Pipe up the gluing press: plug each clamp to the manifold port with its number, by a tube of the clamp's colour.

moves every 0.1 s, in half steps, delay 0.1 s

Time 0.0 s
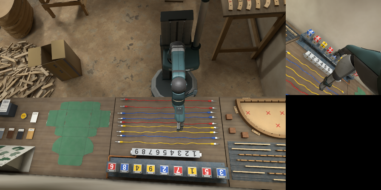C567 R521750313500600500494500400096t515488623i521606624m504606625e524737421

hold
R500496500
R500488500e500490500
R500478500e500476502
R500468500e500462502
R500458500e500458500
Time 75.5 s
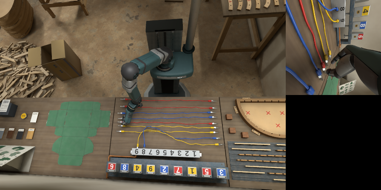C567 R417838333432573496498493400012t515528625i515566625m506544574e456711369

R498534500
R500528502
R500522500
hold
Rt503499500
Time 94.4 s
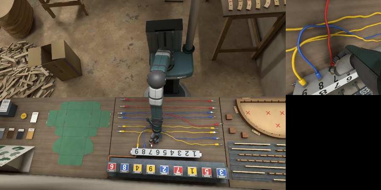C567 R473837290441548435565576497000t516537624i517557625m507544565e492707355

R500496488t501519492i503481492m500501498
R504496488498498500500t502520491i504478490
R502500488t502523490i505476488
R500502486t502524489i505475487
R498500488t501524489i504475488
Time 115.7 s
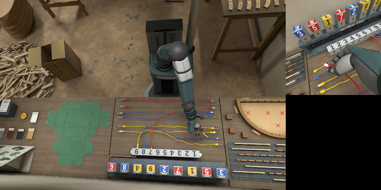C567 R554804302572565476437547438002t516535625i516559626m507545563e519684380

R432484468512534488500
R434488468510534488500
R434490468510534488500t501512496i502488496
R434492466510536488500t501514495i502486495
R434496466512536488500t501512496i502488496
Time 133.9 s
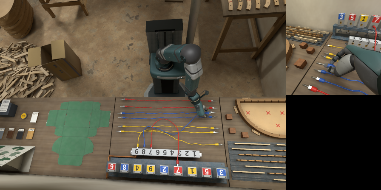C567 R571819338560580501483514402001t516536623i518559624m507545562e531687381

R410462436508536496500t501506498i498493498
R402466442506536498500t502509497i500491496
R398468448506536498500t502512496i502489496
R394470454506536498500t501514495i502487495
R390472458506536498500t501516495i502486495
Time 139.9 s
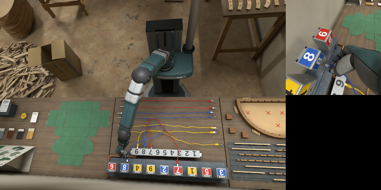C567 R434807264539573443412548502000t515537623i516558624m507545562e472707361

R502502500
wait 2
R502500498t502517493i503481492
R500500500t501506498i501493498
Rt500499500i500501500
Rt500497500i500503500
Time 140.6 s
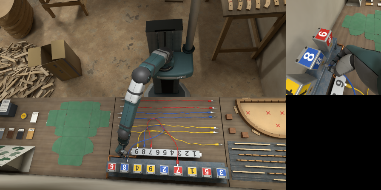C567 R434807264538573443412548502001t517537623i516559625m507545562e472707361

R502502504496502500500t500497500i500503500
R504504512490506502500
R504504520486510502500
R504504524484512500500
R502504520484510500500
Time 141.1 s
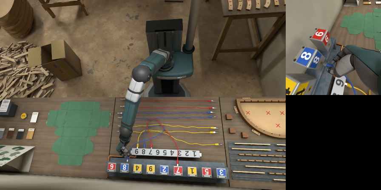C567 R435808267534567435412548503005t517534623i516562625m507545562e473704363

R502504518486508500500i500499500
R502504514488506500500
R502502512490506500500t500498500i499500500m500499503
Rt499497500i500502500m500500504
Rt499497501m500499508
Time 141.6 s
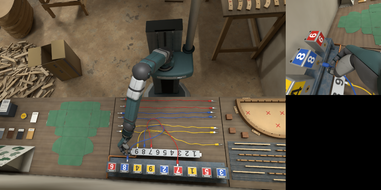C567 R435808270530561427412548503006t517532623i515562625m507545565e474702365

Rt499497501m500499504
R500502500i499501501m499500503
Rt499499500m499500502
hold
Rm500500502
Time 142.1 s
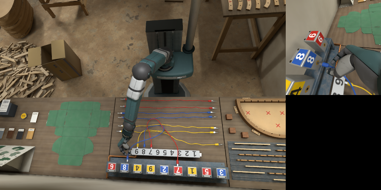C567 R435809270530561427412548504010t515529624i515564626m506544571e474702365

Rm500500502
Rt500505500i501493499m500500504
Rt500504500m500500503
Rt500504500i501494500
Rt500504500i501496500
R500500498i501496500
Rt500504500i500495500
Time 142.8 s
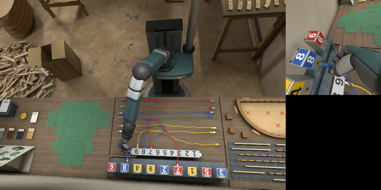C567 R435809270530561427412548504000t515535624i516556625m506544574e474702365

Rt500504500i500496500
Rt500504500i501495499
R500500500t500505500i501494499
Rt500506500i500498500
Rt500506498i500493498
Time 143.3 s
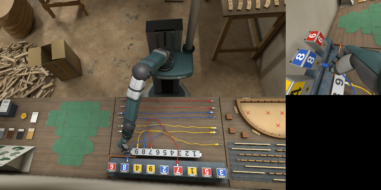C567 R435808270530561427412548504000t515537625i517554626m506544574e474702365

Rt502518493i503482493m500500498
Rt503527489i505473488m500500497
Rt504530487i506470486m500500497
Rt503530487m500500497
Rm500500497
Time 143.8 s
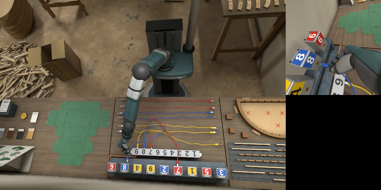C567 R434808270530561427412548504000t515537625i516552626m506544571e474702365

Rm500500497
Rm500500497
Rm500500497
R502500496m500500497
R502500494m500500497
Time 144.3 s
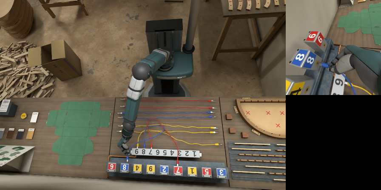C567 R434808270530561427412548504000t515537625i516552626m506544566e474702365

R502500488m500500497
R504500480500498500500m500501498
R504498474
R504496468
R502498462498498502500
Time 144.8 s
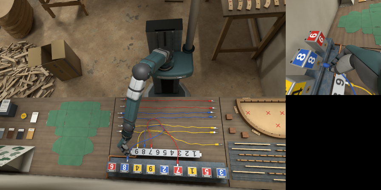C567 R435808269531562428413548504000t515537625i516552626m506545563e473703364

R500498460
R504500460498496502500
R508496470
R508498470
R506500470
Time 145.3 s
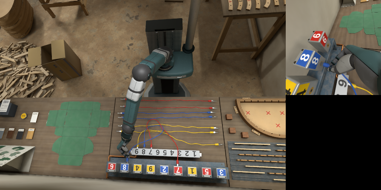C567 R434808266532562428412548503000t515537625i516553626m506545563e473705363

R506500470
R506500472
R506500478
R504502486496500500500
R502502492498502500500
R502502496
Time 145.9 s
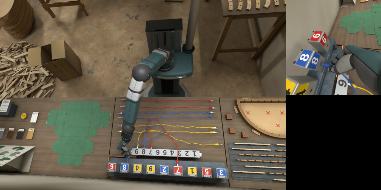C567 R434808266531561427412548503000t515537625i516552626m506545563e473704363

R502504494
hold
R502502494
hold
hold
R502502492498500500500t503522491i504481491m500500502
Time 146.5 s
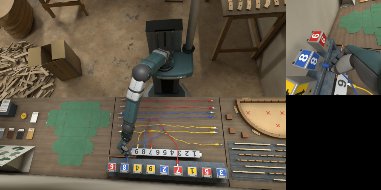C567 R434808267531561427412548503000t515537625i516552626m506545563e473704363

Rt501504497i500499498m500500506
Rt501492499i499511499m500499510
R502498494t501490499i499513499
R494478502t501488500i499514499
R486456516500502500500t499495500i499507500m500500502
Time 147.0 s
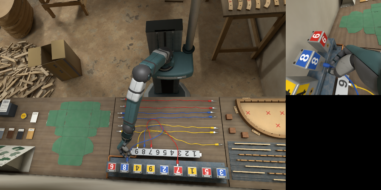C567 R434807266531561427412548503011t516529624i515565625m506544573e474703364

R492438538500504500500t500499500i500501500
R508434556500502502500
R544450564500492504500i500498501
R576474562502484508500
R596492556502478508500
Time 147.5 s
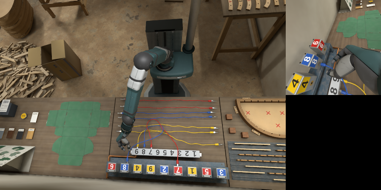C567 R440794279531562428411545500012t515527624i515566626m506544574e479689376

R602500552502476508500
R604504550502476508500
R604506548502474508500
R606506546502472510500
R606504544502472510500
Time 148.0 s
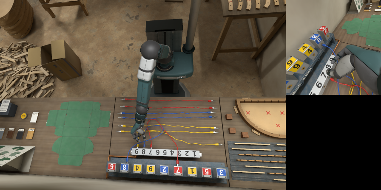C567 R466795293540566437409537481012t515527624i515566626m506544574e489681384

R610506540500470510500
R612508534500468510500
R614512524500464510500
R616512514500464510500
R616516504500462510500
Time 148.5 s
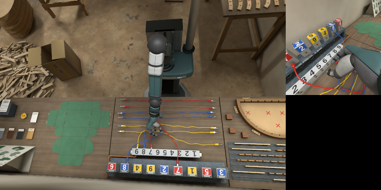C567 R493798302550570450415529455012t515527624i515566626m506544574e498679388

R616518496498462510500
R616520488498462510500
R616520482496462510500
R614522474496462510500
R614524470496464510500
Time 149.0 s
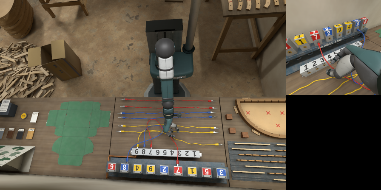C567 R521803300557575466432520429012t515527624i515566626m506544574e507682381

R614524468496464510500
R616524468494464510500
R616524468494466510500
R614526468494468510500
R612532470494470510500
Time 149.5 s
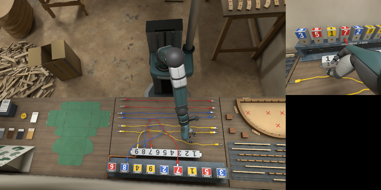C567 R550809292558579481455511411012t515527624i515566626m506544574e518690371

R610540474494470508500
R604552480494474508500
R596560486494476506500
R582564492494480504500
R568564496496484502500
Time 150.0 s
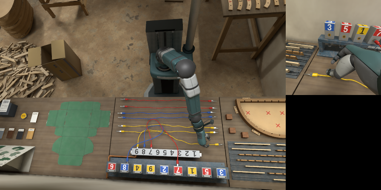C567 R574822289556583490476504403012t515528624i515566626m506544574e531703362

R552560500498490502500
R538552502498492500500
R528538502498494500500
R520526502
R510514500500498500500
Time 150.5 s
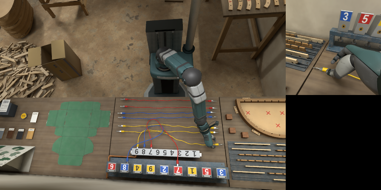C567 R584834289555583493483503402012t515528624i515566626m506544574e538714358

hold
hold
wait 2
R508506498
R518516496500500498500
R520524494
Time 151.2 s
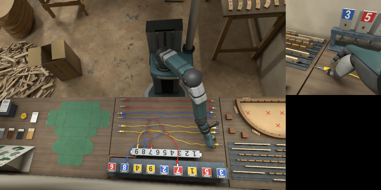C567 R585836289556583493483503401012t515528624i515566626m506544574e539716357

R516528496500500498500
R508528498
R504526500
R500520498
R500516500
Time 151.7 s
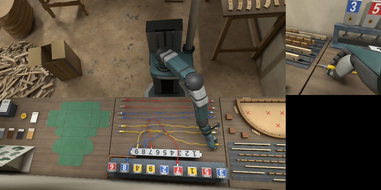C567 R588842288557582493484503401012t515527624i515566626m506544574e541722355

R498512502500500500500
Ri499502500
hold
Ri498503500
R500512502t499503500i499497500
R500518502
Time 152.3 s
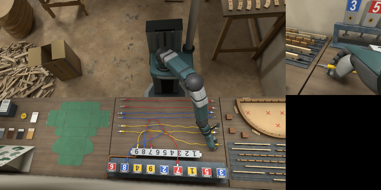C567 R588843287557582492484502401011t516528624i516564625m506544574e541723355

R500526504t500504500
Rt499504500i500497500
R500526506i500496500
Rt499505500
hold
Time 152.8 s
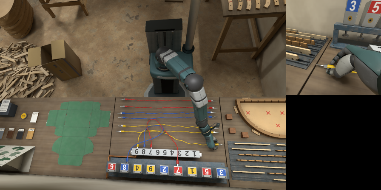C567 R588843287558581491484501401008t517529625i516562625m506544574e541723354

Rt498506500i500495500
R502524506t498506500
R500508506506502502500t498507499i500494500
R496488506508502500500t497502499
R492454504508506498500t499509497i500489496m500500499
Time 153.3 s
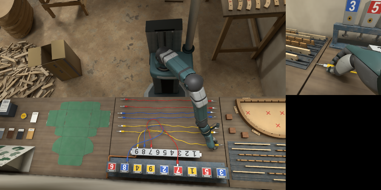C567 R588843287557581492483502401003t516535625i517561627m506544574e541722355

R486418500508508496500t501516494i502483493m500500497
R478398500508512494500t503519493
R466396500510514494500t502512496i502491497m500500497
R444408504512520492500t502513496i502489496m500500497
R420424508514526492500t501514496i502486495m500500497
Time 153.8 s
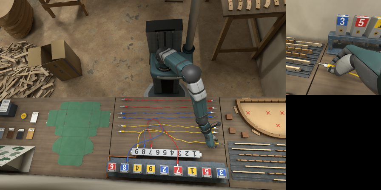C567 R582821287560579492474510404001t516535624i516559626m506544571e533702364

R402446512514532490500t501517495i502484494m500500497
R392462514514534490500t502519493i503482493m500500497
R390474516514536490500t502521492i504480492m500500497
R390474514514536490500t502522491i504479491m500500497
R390474514514536490500t502521492m500500497
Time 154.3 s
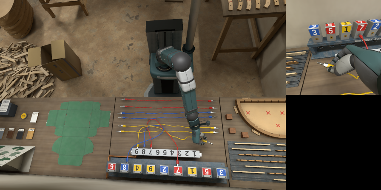C567 R557809291564575483449525418001t516536624i518559626m506544566e520690372

R392474514512536490500m500500497
R394476514510536490500
R394478512510536490500
R396480510510536490500
R398480508510536490500
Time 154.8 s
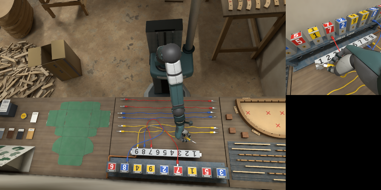C567 R530803294563571470429538441000t516536624i520558626m506544563e509683379

R400484504510536490500t504521492m500501500
R400488500508538490500
R400492496508538490500
R400496492508538490500t503518493i499482492
R400504484508536490500t504520492i500480491
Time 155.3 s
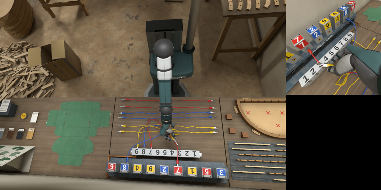C567 R506799293558568455419549469001t517536624i520559626m506545563e501681382

R400512474506536490500t504521492i501479491
R400520462506536490500t502521492
R404526454506534490500
R420528446506526492500
R442526442504518494500
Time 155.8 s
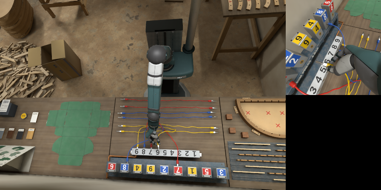C567 R482803284549566443419558498001t520536625i521558626m506545563e492688373

R464520444502510496500
R480516450
R490510462
R496506472
R498502486t502518493i498481492
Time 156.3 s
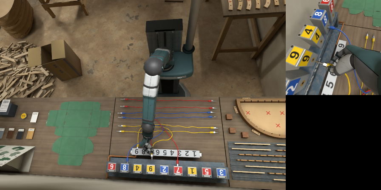C567 R475808271547566441420560504001t520536625i521558626m506545563e490696365

Rt501512496i496487495
Rt500510497i497490496
R500498500i501491497
Rt498510497
hold
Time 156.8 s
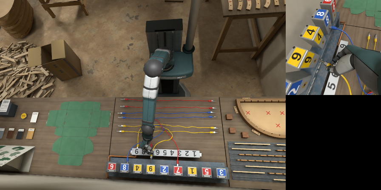C567 R475808270547566441420560503002t521535625i516559625m506545563e490696364

R500500500
hold
hold
R506500498
R512500498500498500500
R514500496
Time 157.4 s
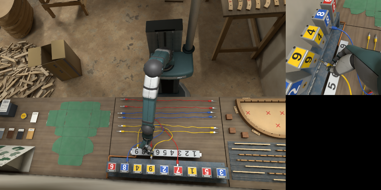C567 R476808270547565441420560503002t520535625i516559625m506545563e490696364

R512500498500498500500t497510497
R508500498500498500500
hold
R500500500
hold
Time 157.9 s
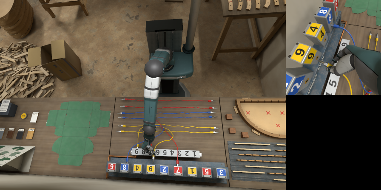C567 R478808269548566442420560502002t518535625i516559625m506545563e491696364

hold
R494502498
R490502496500502500500
R490502494
R494500490
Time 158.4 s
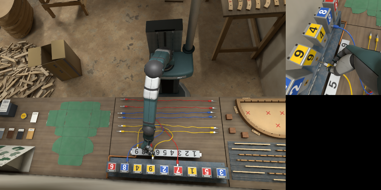C567 R476808269547566441420560503002t518535625i516559625m506545563e490697364

R496502490
R498502492
R500500494
R502496494
R500496494
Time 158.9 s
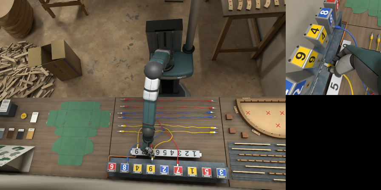C567 R476808267547566441420560503002t518535625i516559625m506545563e490698362

R496498494
R494500494
R494500496
hold
R498498498
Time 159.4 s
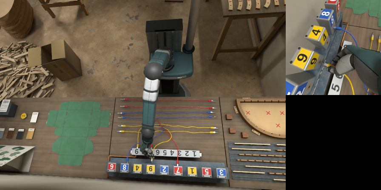C567 R475808265547566441420560503002t518535625i516559625m506545563e489699362

hold
R500500500
Rt498510497i502490497
hold
hold
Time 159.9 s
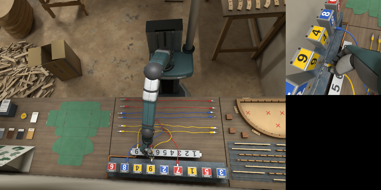C567 R475808265547566441420560503002t517535625i516559626m506545563e489699362

R500498496t499513496i502487496
R502496492i502486495
R502496488
R502496486t499514495i502484494
R500498484t500517494i503482493
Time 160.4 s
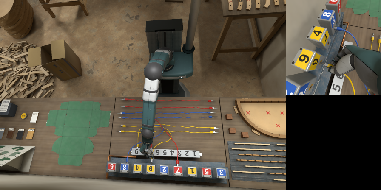C567 R475808264547566441420560503001t515536625i516559626m506545563e489699361

R500498484t502520492i504479491
R500498484t504523491i505476490
R500498488t504525490i505474488
R502498492t504527488i506471486
R502500492
